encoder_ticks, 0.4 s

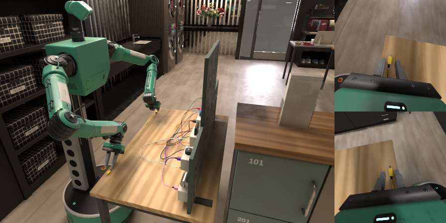R joints 64 47 -114 116 -133 102 -6, 380 -347 862, -1 -64 -77, -100 1 1, 28. L joints 58 52 -107 115 41 -103 168, 385 374 860, 1 65 -76, 100 0 1, 28. Torso joints 779. Base. Camera 955 -1148 1649, -27 85 -45, 96 29 -1
2771,2585,754,3365,532,3211,1974,28,2703,2636,834,3360,2509,871,3955,28,779,0,0,2048

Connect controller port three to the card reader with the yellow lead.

2752,2582,743,3332,510,3180,1968,28,2695,2630,813,3326,2494,908,3956,28,779,0,0,2048
